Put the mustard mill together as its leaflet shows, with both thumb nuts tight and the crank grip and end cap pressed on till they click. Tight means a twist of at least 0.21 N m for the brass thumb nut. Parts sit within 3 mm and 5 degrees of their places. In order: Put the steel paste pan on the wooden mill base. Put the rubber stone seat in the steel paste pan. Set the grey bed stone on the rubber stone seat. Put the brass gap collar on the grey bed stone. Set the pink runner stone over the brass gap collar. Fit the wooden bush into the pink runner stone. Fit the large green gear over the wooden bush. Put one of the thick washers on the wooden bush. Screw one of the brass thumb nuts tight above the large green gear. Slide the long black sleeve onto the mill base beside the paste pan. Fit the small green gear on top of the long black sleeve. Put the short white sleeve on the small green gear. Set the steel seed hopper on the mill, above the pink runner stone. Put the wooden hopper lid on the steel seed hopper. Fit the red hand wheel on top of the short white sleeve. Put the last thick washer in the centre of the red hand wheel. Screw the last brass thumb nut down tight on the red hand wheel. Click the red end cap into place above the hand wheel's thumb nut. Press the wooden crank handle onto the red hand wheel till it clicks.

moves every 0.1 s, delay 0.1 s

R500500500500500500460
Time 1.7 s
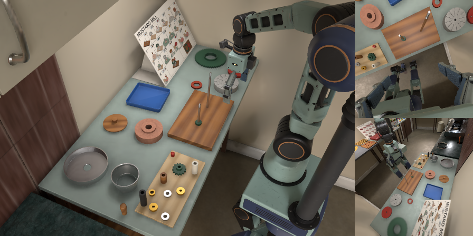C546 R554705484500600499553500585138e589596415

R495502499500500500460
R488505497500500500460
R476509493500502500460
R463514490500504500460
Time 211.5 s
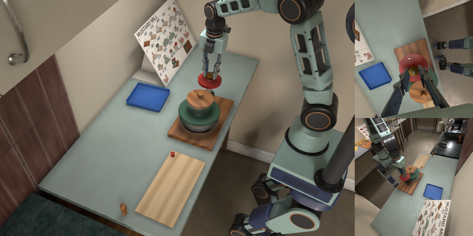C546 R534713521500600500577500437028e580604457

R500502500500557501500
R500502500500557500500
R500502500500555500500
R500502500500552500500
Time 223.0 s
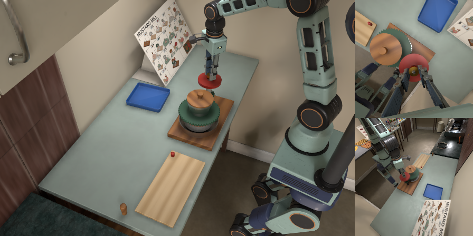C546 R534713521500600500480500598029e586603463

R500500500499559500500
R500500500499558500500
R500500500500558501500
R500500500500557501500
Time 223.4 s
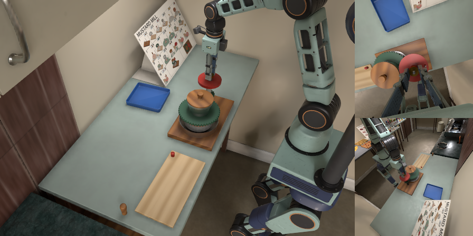C546 R534713521500600500563500578029e584603461

R500500500499557501500
R500500500499558501500
R500500500500558501500
R500500500500558501500
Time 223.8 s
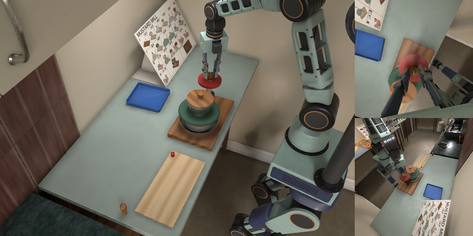C546 R534713521500600500600500502029e581603459

R500500500500558501500
R500500500500558501500
R500500500500558501500
R500500500500558500500
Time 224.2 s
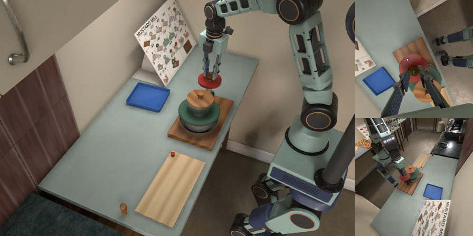C546 R534713521500600500565500424029e578604456

R500500500500557500500
R500500500500557500500
R500501500500558500500e487505489
R500501500500554500500
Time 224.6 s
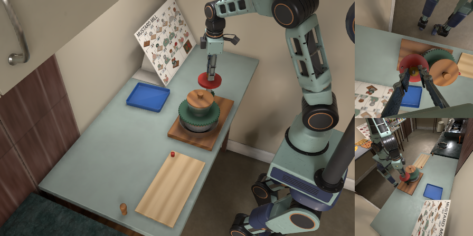C546 R534713521500600500484500401029e574605453

R500500500500534500500
hold
hold
R500500500500500500500
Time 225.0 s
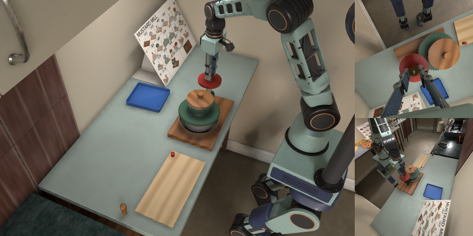C546 R534713521500600500446500416029e572606451

hold
R500500500500500500511
hold
hold
hold
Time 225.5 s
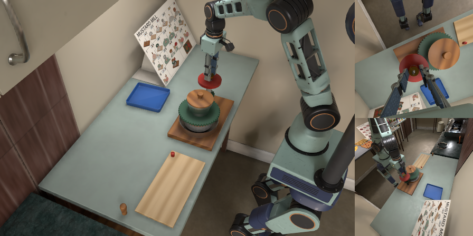C546 R534713521500600500446500416040e572606451

R500500500500496500500
R500500500500478500500
R500500500500459500500
R500500500500449500500
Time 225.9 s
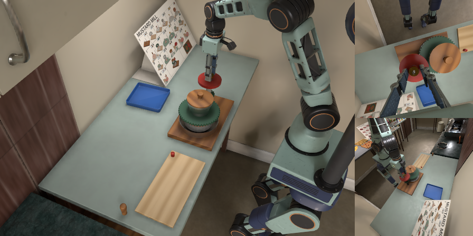C546 R534713521500600500476500403040e574606453

R500500500500448500500
R500500500500447500500
R500500500500448500500
R500500500501448500500
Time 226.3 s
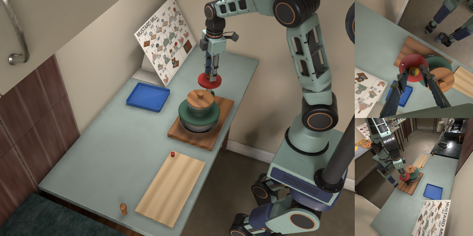C546 R534713521500600500552500414040e578604456

R499500500501447500500
R500500500500448500500
R500500500500448499500
R500500500500447499500
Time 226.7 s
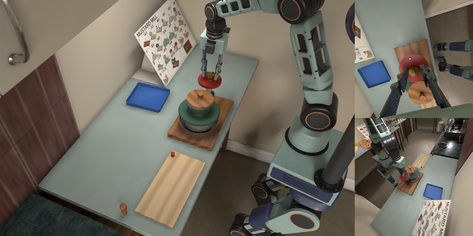C546 R534713521500600500597500478040e581604458

R500499500500448500500
R500500500500447500500
R500500500500447499500
R500500500500448499500
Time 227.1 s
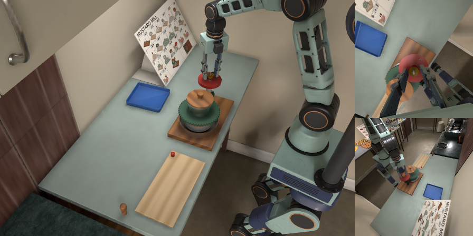C546 R534713521500600500584500554040e583603461

R500500500500448500500
R500500500500448500500
R500500500500447500500
R500500500500447500500
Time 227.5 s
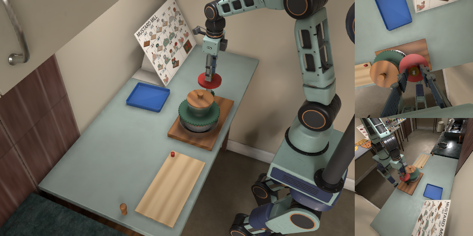C546 R534713521500600500521500598040e586603463

R500500500500447500500
R500500500501448500500
R500500500501448499500
R500500500500448499500
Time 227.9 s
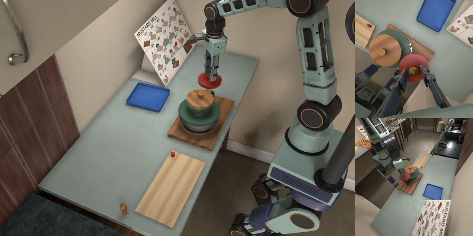C546 R534713521500600500445500583040e588603465

R500500500500447500500
R500500500500447500500
R500500500500447500500
R500500500500448500500
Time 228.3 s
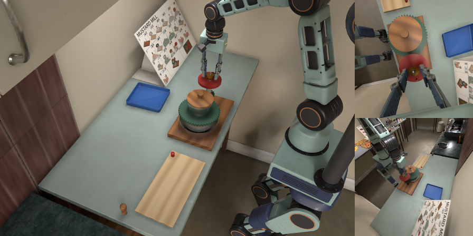C546 R534713521500600500404500528040e589603466

R500500500500452500500
R501500500501468500500
R500500500501485500461
R500500499500496500500
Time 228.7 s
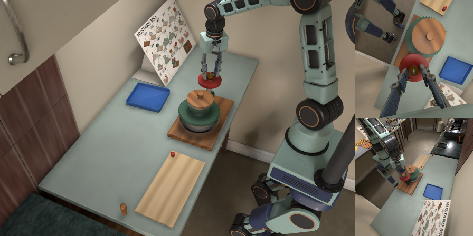C546 R534713521500600500405500470040e591603468

R500500500
hold
hold
hold
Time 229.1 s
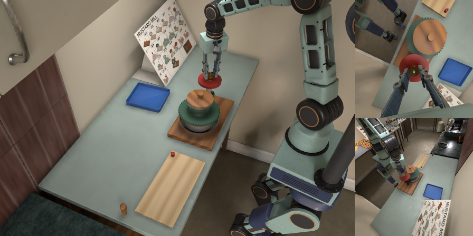C546 R534713521500600500405500469029e591603468

R500500501500504500500
R500500500500524500500
R500500500500546500500
R500500500500556500500
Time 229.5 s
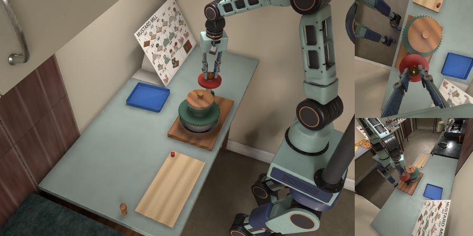C546 R534713521500600500400500503029e590603467

R500500501500558501500
R500500501500558501500
R500500500500558501500
R500500500500558500500e492500493
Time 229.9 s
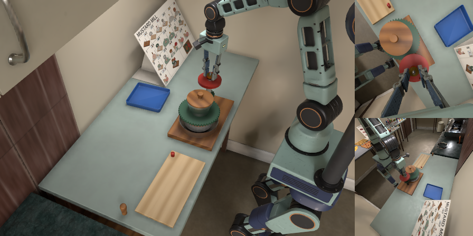C546 R534713521500600500439500580029e588603465

R500500500500557500500
R500500500500557500500
R500500500500558501500
R500500500500558501500
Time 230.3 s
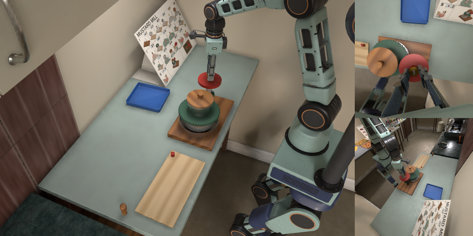C546 R534713521500600500521500598029e585603463

R500500500499558501500
R500500500499557500500
R500500500499557501500
R500500500500557501500
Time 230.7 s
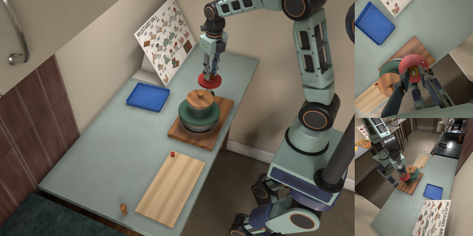C546 R534713521500600500589500546029e583603460

R500500500500558501500
R500500500500559501500
R500500500500557501500
R500500500500558501500
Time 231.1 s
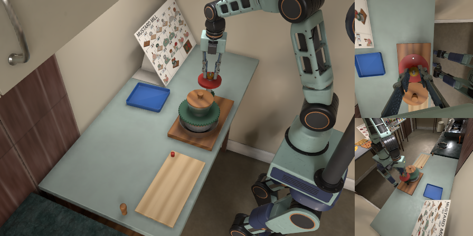C546 R534713521500600500592500461029e580604458

R500500500500558501500
R500500500500559501500
R500499500500554500500e490503491
R500499500500534500500
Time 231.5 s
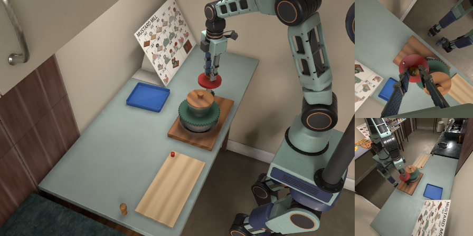C546 R534713521500600500532500405030e577605455

hold
R500499500
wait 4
R500498500
hold
hold
R500498500500522500500
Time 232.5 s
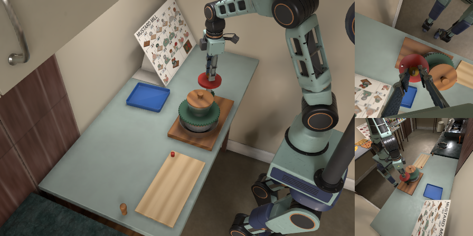C546 R534713521500600500522500402029e576605455

R500498500500540500500
R501498500500530500500
hold
hold
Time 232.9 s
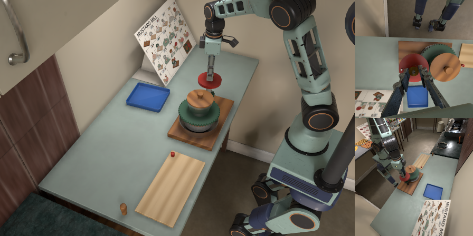C546 R534713521500600500484500401029e574606453

R501498500501501500500
hold
hold
R501498500500522500500
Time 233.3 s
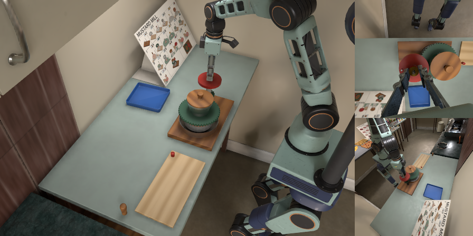C546 R534713521500600500484500401029e575605453

R501498500500540500500
R500498500501529500500
R499498501500510500500
hold
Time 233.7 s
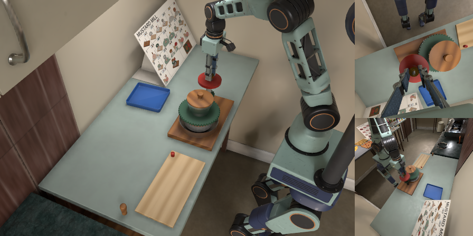C546 R534713521500600501449501414029e572606452

hold
R500498500501501500511
hold
hold
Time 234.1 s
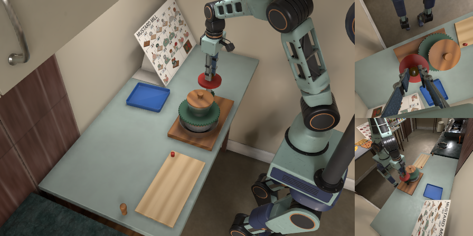C546 R534713521501600501448501415035e572606451

R500501500
hold
hold
hold
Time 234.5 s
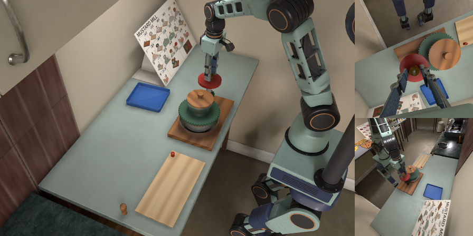C546 R534713521501600501448501415040e572606451

hold
hold
R500501500
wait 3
R500492499
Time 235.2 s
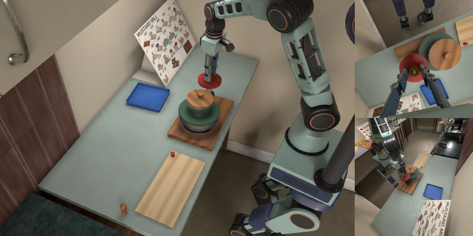C546 R534713521501600501448501415040e572606451

R499484499
R497476497
R494472493500498500493
R486476483500488500500
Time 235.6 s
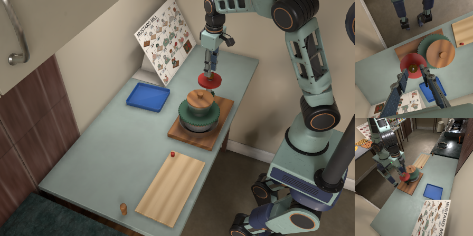C546 R533706520500600501448501415040e575605450

R479486473499477500500
R474495466499471500500
R475502464500468500500
R476507462500468500500
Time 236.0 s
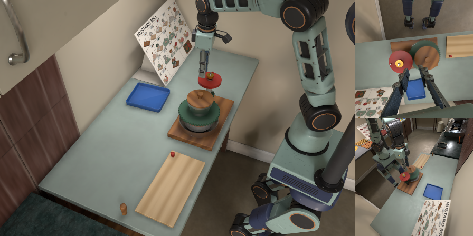C546 R522701506500600501487501401033e580602446

R477510462500468500500
R478513462500468500500
R479516461499468500500
R479519460499468500500
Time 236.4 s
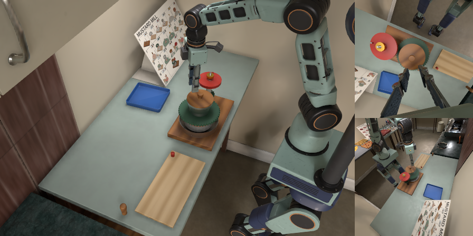C546 R513706489500600501535500406033e579602443

R480522461500468500500
R481526461500468500500
R481528462499470500500
R481532464499471500500
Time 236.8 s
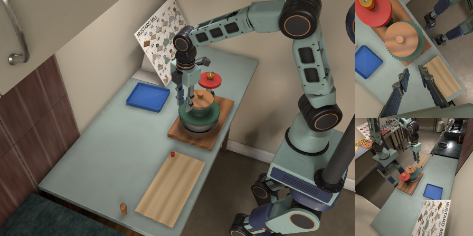C546 R504717472501600500574500433033e574605440

R482536466500472501500
R484539470500476501500
R487541475500480501500
R489545481499487500500
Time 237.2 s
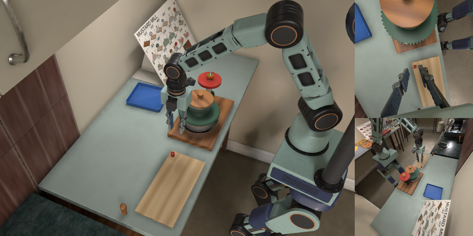C546 R497734459500600501594500466033e563611437

R492543487499494500500
R496534493
R499521497
R500510500
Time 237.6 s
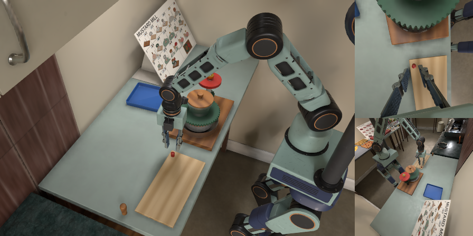C546 R495749455501600500596499471033e555617437

R500505500500500501500
hold
hold
hold
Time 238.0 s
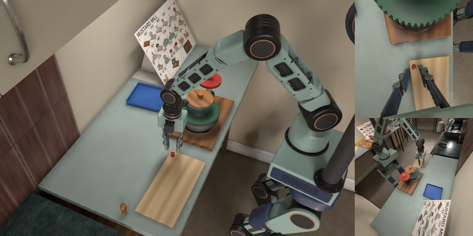C546 R495750455500600500596500471033e554618437

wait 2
R500505501
R500510501
R500517501
R500519500
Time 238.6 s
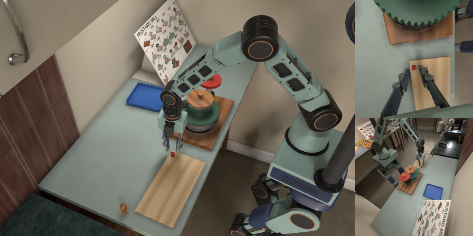C546 R495755455500600500596500471033e552620437

R500517500
R500511501
R500506501
R500503500
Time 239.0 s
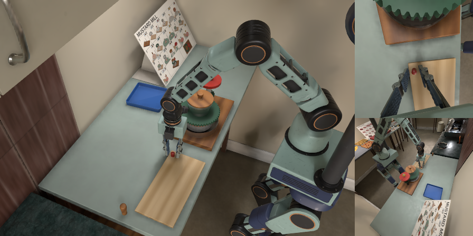C546 R495760456500600500596500471033e549623438

hold
hold
R500500500500500500468
hold
hold
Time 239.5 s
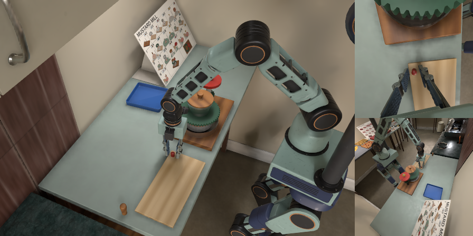C546 R495760456500600500596500471030e549623438

hold
hold
hold
hold
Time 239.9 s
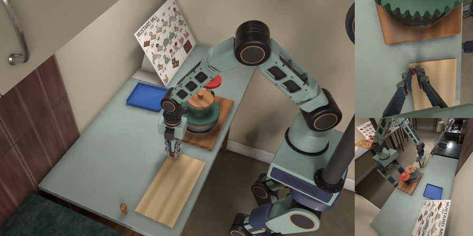C546 R495760456500600500596500471015e549623438

hold
R500492500
R501481500
R502467503
R503457508
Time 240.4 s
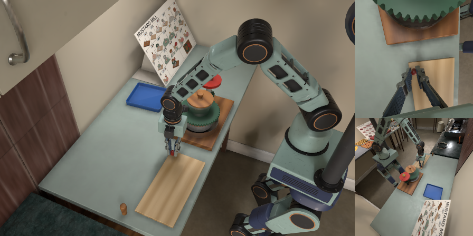C546 R496755456500600500596500471015e553618437

R504451513
R506451518
R508453524500499499500
R511456529
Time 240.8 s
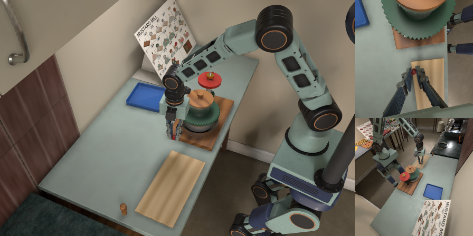C546 R498734462499600500596501471015e565609440

R513460532500499499500
R514462534
R516464537501498500500
R519469538
